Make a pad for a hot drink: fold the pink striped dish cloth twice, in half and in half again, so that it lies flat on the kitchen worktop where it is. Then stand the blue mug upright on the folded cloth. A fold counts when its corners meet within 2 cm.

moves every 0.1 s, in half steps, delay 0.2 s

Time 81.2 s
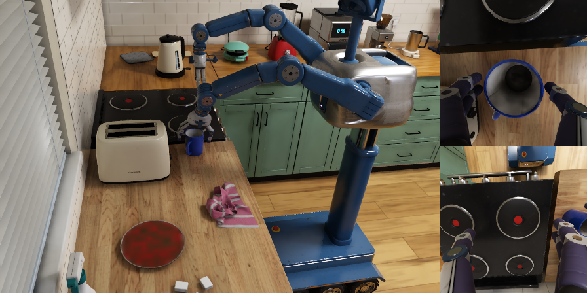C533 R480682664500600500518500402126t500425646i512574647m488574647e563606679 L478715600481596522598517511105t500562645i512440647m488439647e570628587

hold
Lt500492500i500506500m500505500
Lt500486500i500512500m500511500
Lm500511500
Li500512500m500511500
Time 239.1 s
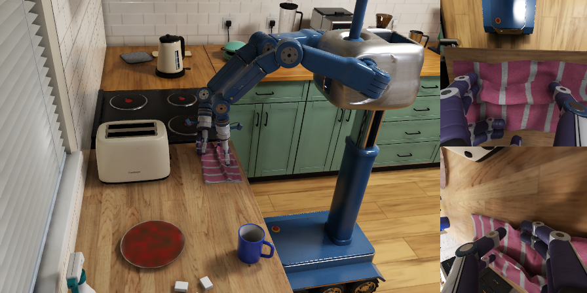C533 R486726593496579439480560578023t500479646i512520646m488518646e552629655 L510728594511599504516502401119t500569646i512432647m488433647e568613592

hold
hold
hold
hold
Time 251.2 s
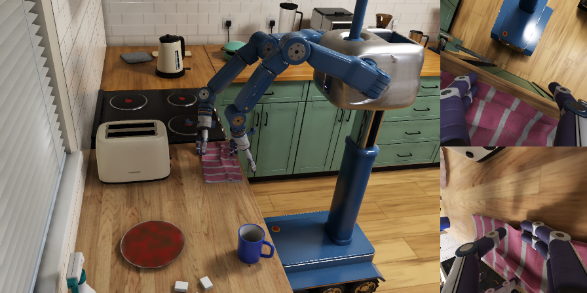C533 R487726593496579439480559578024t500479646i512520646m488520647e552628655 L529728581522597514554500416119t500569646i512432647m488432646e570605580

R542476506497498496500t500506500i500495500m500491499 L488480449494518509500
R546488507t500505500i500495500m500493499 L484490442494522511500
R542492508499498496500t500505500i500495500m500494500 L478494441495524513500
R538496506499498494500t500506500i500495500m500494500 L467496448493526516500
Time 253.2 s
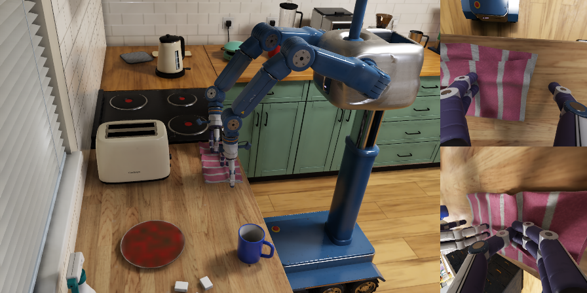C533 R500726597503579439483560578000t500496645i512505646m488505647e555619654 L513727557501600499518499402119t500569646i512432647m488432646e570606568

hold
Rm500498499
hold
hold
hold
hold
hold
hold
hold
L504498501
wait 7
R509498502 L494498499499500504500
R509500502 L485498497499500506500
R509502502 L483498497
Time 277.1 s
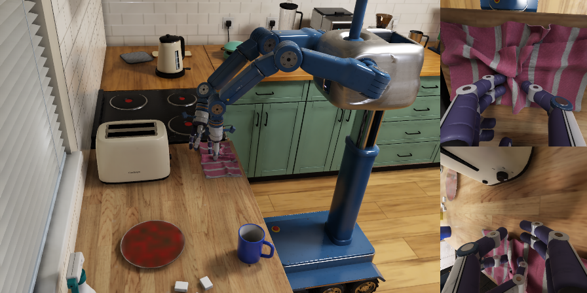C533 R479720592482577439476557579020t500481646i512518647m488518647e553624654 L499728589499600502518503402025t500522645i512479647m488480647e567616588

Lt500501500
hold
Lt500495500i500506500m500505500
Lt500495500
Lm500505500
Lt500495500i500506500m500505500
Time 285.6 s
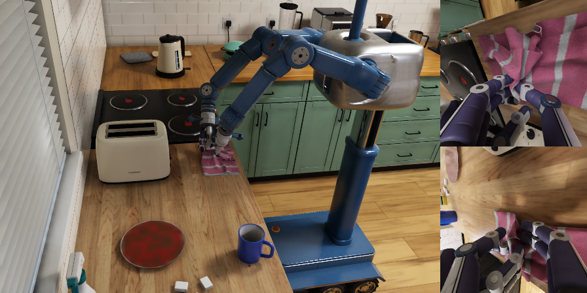C533 R491718586498578438476560576024t500479646i512520647m488520647e555622651 L500719588477586545495545411000t500509647i512494648m488495648e570605571

R516496501
hold
R515496501
R508494500498500500500
R502494502497502505500
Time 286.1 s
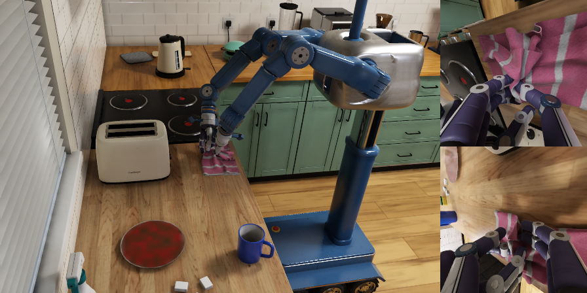C533 R491719585498578438476560576024t500479646i512520647m488520647e555623651 L500719588477586545495545411000t500509647i512494648m488495648e570605571

R498492502497502507500
R492488502498502509500
R490488500496502509500
R492490502496502509500
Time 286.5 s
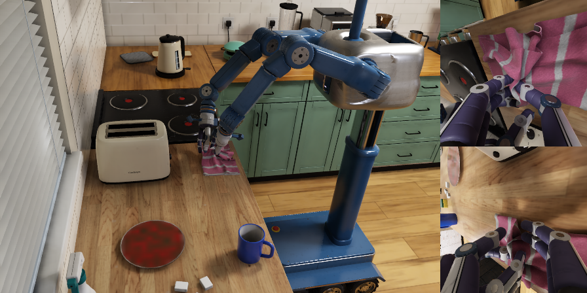C533 R488718585494577437475560576024t500479646i512520647m488520647e555623651 L500719588477586545495545411000t500509647i512494648m488495648e570605571

R498490500497502507500
R502490502497502505500
hold
hold
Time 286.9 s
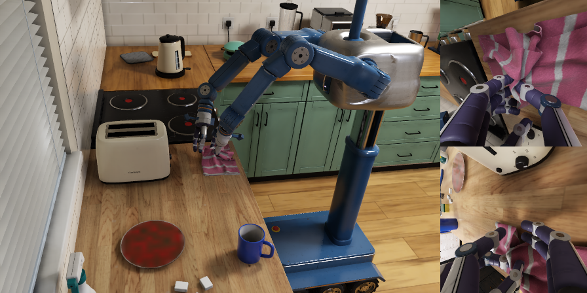C533 R483717585489576436473560576024t500479646i512520647m488520647e555624652 L500719588477586545495545411000t500509647i512494648m488495648e570605571

R516496501
hold
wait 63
R517490505502498500500t500496500i500504500m500504500
R520484508504498499500t500489500i500511500m500511500
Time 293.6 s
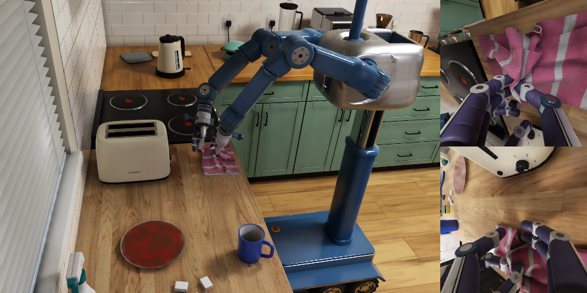C533 R483717585488576436473560575024t500479646i512520647m488520647e555624652 L500719588477586545495545411000t500509647i512494648m488495648e570605571

R525484513505498497500
R530490516507498493500
R535496513508496488500
R543502512505494485500
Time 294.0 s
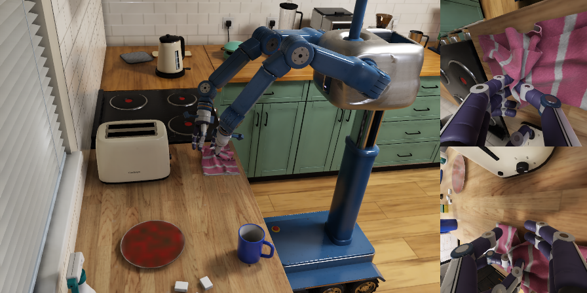C533 R483715586489578438473558577040t500471646i512528647m488528647e555621651 L500719588477586545495545411000t500509647i512494648m488495648e570605571

R544508507503494485500
R542510506501496485500
R538508505500496490500
R531506504498498492500
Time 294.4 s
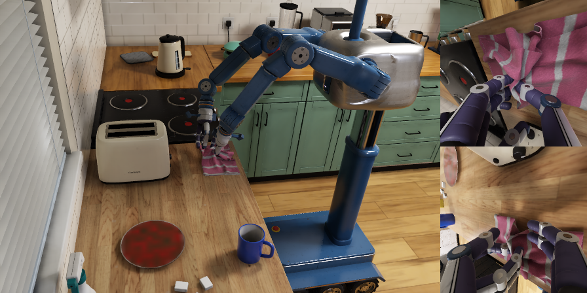C533 R488715588496581441475556579046t500468646i512531647m488531647e555620651 L500719588477586545495545411000t500509647i512494648m488495648e570605571

hold
hold
hold
hold
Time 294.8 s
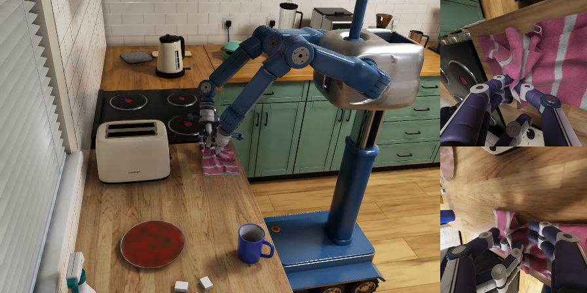C533 R490716588501581441477557579046t500468646i512531647m488531647e555621651 L500719588477586545495545411000t500509647i512494648m488495648e570605571

hold
R520502500496498499500t500507500i500493500m500492500
R520502498493498497500t500512500i500488500m500487500
R520504498493498497500t500512500i500488500
R518504496494500499500t500504499i500496499m500496499
R520504496496500499500t500503500i500496500m500497499
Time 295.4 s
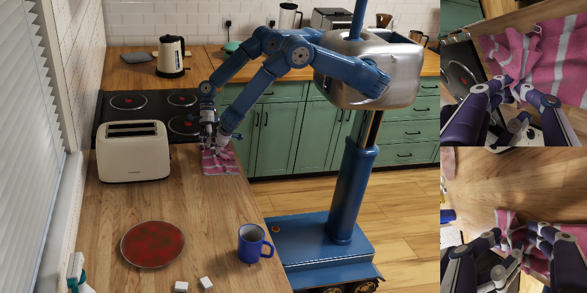C533 R491716587501580440477559577036t500473646i512526647m488526647e555622652 L500719588477586545495545411000t500509647i512494648m488495648e570605571

R520504496496498499500t500505499i500497499m500495499
R518504498t500502500i500498500m500498500
R518504500496500499500t500504499i500497499m500496499
Rt500499500i500500501m500501500
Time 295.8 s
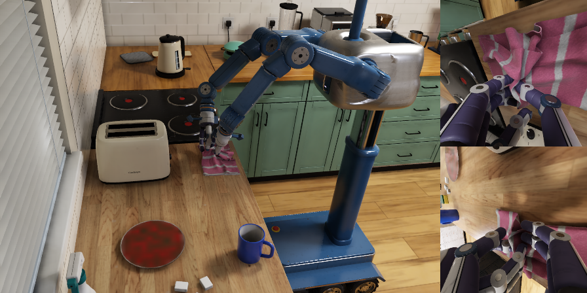C533 R491717586502577437477562575020t500481645i512519646m488518646e555624652 L500719588477586545495545411000t500509647i512494648m488495648e570605571

hold
hold
hold
hold
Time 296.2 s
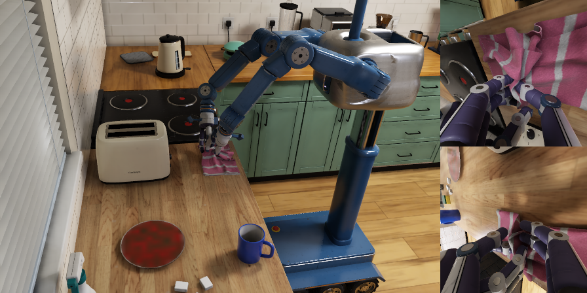C533 R491718586501577436477563574020t500481645i512518647m488518646e555624652 L500719588477586545495545411000t500509647i512494648m488495648e570605571

hold
R517500505
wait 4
R522508498t500504500i500494499m500496500
R525516493
R524514495
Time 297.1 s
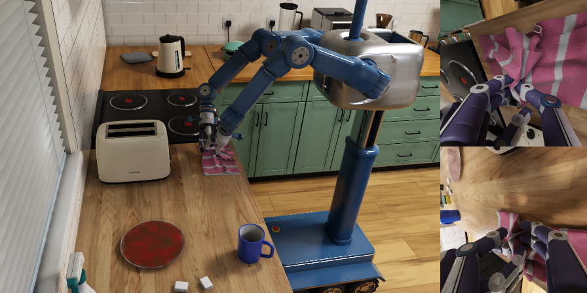C533 R490718586501577436477563574020t500481645i512518647m488518646e554624652 L500719588477586545495545411000t500509647i512494648m488495648e570605571

Rt500504500i500495500m500496500
R520500506t500504500i500496500m500496500
R520498508i500496500m500496500
R520498508t500504500i500495500m500496500
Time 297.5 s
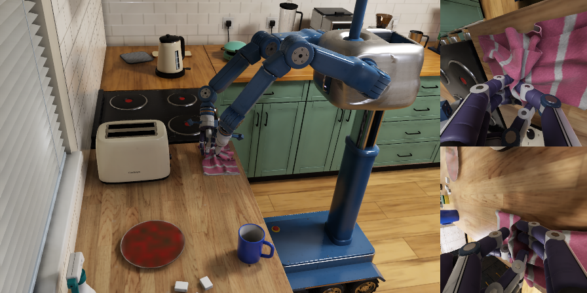C533 R491720584501577436477563574011t500485645i512513646m488514646e554626651 L500719588477586545495545411000t500509647i512494648m488495648e570605571

R520498508t500504500i500495500m500496500
R520500508i500495500m500496500
Rt500504500i500495500m500495500
Rt500504500i500495500m500495500
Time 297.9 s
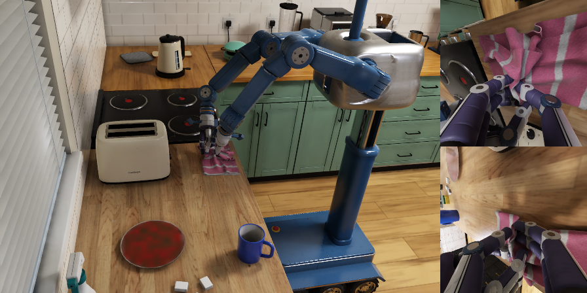C533 R490719585501577436477563574001t500490645i512507647m488509647e554626652 L500719588477586545495545411000t500509647i512494648m488495648e570605571

R522500506t500505500i500495500m500494500
Rm500493499
Rt500501499m500492499
Rt500508497i500493497m500492497
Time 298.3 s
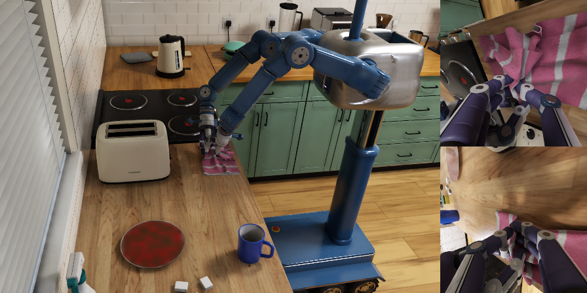C533 R490719585501577436477563574000t500491647i512504648m488508648e554626652 L500719588477586545495545411000t500509647i512494648m488495648e570605571

Rt500512495i500491496m500489495
Rt500517492i500489494m500487493
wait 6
Lt500485493i500512494m500512494
Lt500488495i500510496m500509496
Lt500490496i500508496m500508496
L509498502500498500500t500491497i500507497m500507497
L513498503497496496500t500492497i500506497m500506497
L515496503495496495500t500493497
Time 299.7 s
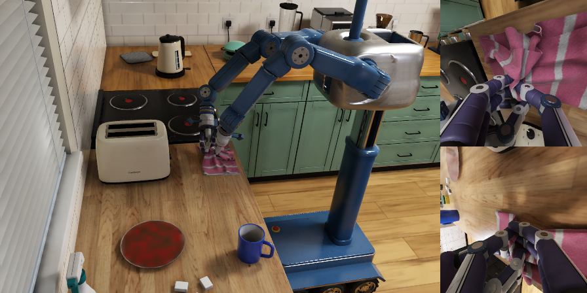C533 R490719585501577436477563574000t500494646i512499646m488507648e554626652 L500719588477586545495545411000t500509647i512494648m488495648e570605571

L515496503495496495500i500505498m500505498
L517496503495496497500t500494498
L517498505495496497500
L517498505495496495500
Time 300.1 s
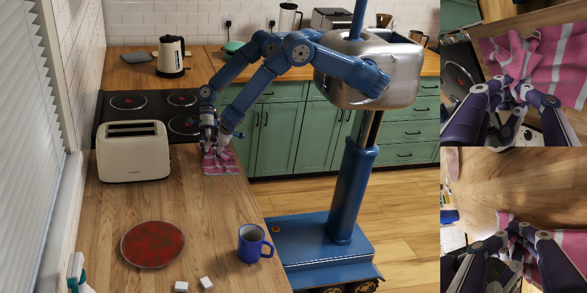C533 R490719585501577436477563574000t500494646i512499646m488507648e554626652 L501719588478588541499542409000t500509647i512494648m488494648e571603573

L517498505497496495500t500494498
R519500504 L505498503502502502500t500494498
hold
hold
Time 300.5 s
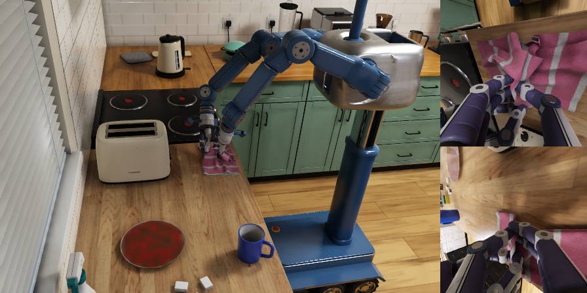C533 R490719585501577436476563574000t500494646i512499646m488507648e554625652 L503719588479591537504539408000t500510647i512494648m488494648e571602575

hold
hold
hold
R522502506 L505498505t500495497i500503498m500503498
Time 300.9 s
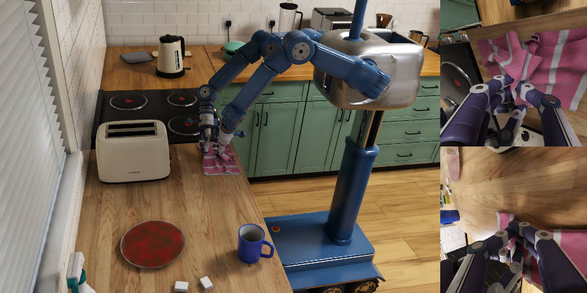C533 R490719585501577436476563574000t500494646i512499646m488507648e554626652 L502719588479590539501540408000t500510647i512494648m488494648e571602574

L503498504t500502498i500496499m500496499
Lt500513499i500484500m500484499
L507494503t500519499i500478499m500479499
L510488500498500500500t500517500m500481500
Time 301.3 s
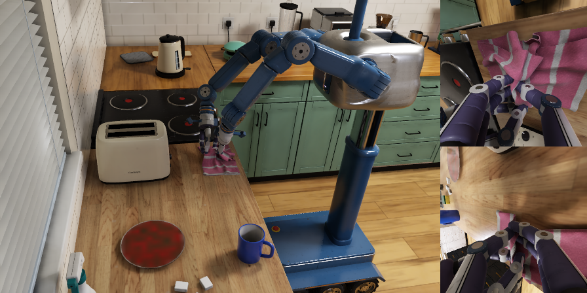C533 R490719585501577436476563574000t500494646i512499646m488507648e554626652 L502719588479590539501540408000t500510646i512494647m488494648e571602574

Rt500514493 L514480497496498499500
L515470495493498497500i500495500m500495500
L515462493491498496500t500501500
L515462493491498496500
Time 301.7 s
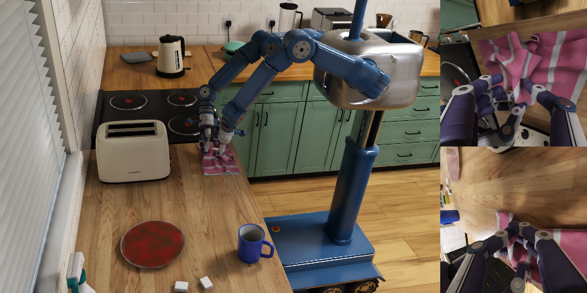C533 R490719585501577436477563574000t500494646i512499646m488507648e554626652 L503717587479591537502538408037t500528646i512474646m488474647e572600575

L513470495493498495500
L508484498
hold
hold
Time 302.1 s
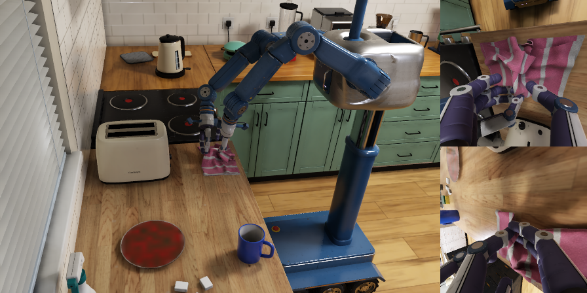C533 R490719585501577436477563574000t500494646i512499646m488507648e554626652 L505710585482593531505532405040t500529646i512472647m488472647e575594577

L505498503
hold
hold
L507496505
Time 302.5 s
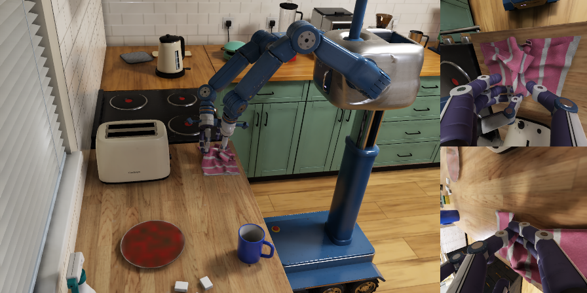C533 R490719585501577436477563574000t500494646i512499646m488507648e554626652 L505710585482594530505532405040t500529646i512472647m488472647e575594577

hold
hold
L505498505
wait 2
L513500503495500497500t500494500i500505500m500506500
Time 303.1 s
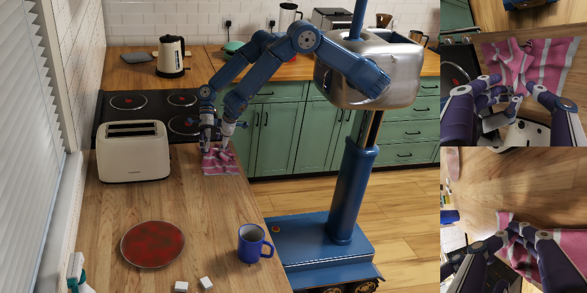C533 R490719585501577436477563574000t500494646i512499646m488507648e554626652 L505710585482594530505532405040t500529646i512472647m488472647e575594577

L520504506490502492500
L528510508485502487500t500494500i500505500
L533514510480504484500t500498500i500501500m500502500
L535516511478504480500t500494498i500504499m500504499
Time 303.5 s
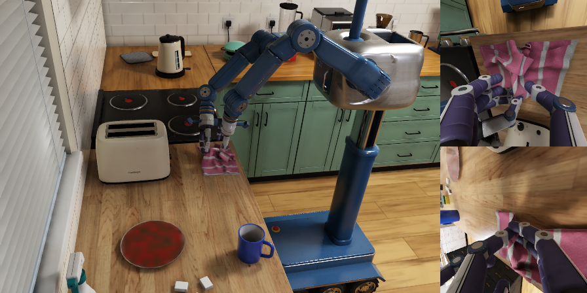C533 R490719585501577436477563574000t500494646i512499646m488507648e554626652 L507710585486596526506527404031t500525646i512476647m488477647e575594581

L535520511478504480500t500499500i500502500m500501500
L528528508483502485500
L522534506490502492500
L515534505
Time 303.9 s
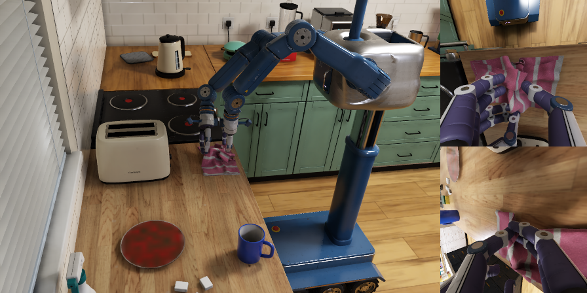C533 R490719585501577436477563574000t500494646i512499646m488507648e554626652 L513714586499599512506512401024t500521645i512478646m488479646e574596587

L507526505
L505516503500500500500
hold
hold
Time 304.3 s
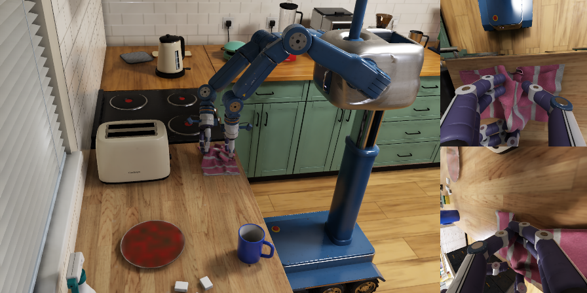C533 R490719585501577436477563574000t500494646i512499646m488507648e554626652 L515721587503600508506507400026t500522646i512479646m488479647e572600589

hold
L507498505t500494500i500505500m500505500
L507502505
Lt500494500m500506500
L506500507t500494500i500505500m500506500
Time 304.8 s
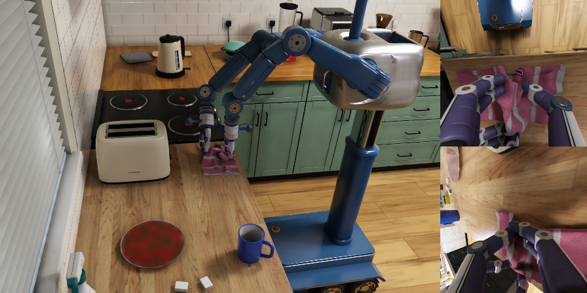C533 R490719585501577436477563574000t500494646i512499646m488507648e554626652 L516722586503600507507507400025t500521646i512479646m488480647e572601589

Lt500494500i500505500m500506500
L507498505t500494500m500506500
Lt500494500i500505500m500506500
L505498503t500494500i500505500m500506500
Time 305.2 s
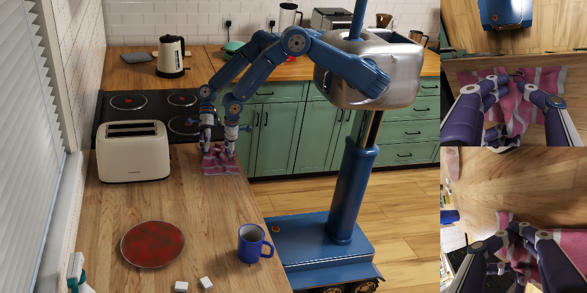C533 R490719585501577436477563574000t500494646i512499646m488507648e554626652 L516723587503600507507507400009t500513646i512486647m488487647e572602589

Lt500494500i500505500m500506500
Lt500494500i500505500m500506500
Lt500494499i500505500m500507499
Li500505500m500508499
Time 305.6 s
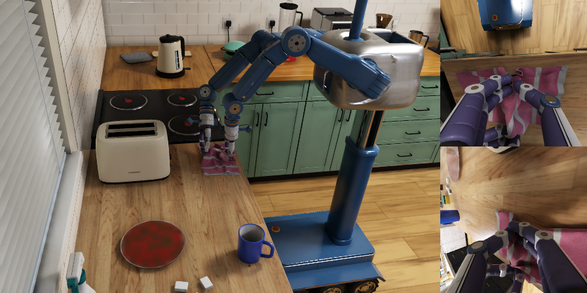C533 R490719585501577436477563574000t500494646i512499646m488507648e554626652 L516723587503600507507507400000t500507646i512491647m488492648e572602589

Lt500497499i500505500m500505498
Li500506500
Lt500491496i500504498m500510496
Lt500486494i500507496m500514494
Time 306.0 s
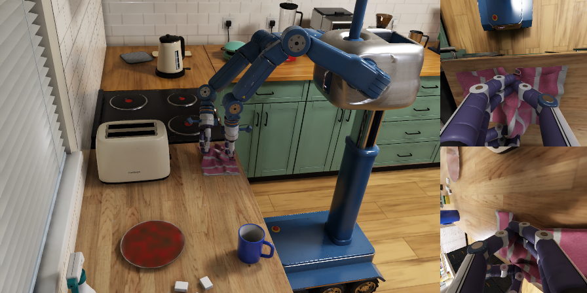C533 R490719585501577436477563574000t500494646i512499646m488507648e554626652 L516723587503600507507507400000t500506647i512496647m488493649e572602589

Lt500483491i500509494m500517492
L509496506502500500500
L514494507504500497500i500508496
L514492507
L514492507502500498500
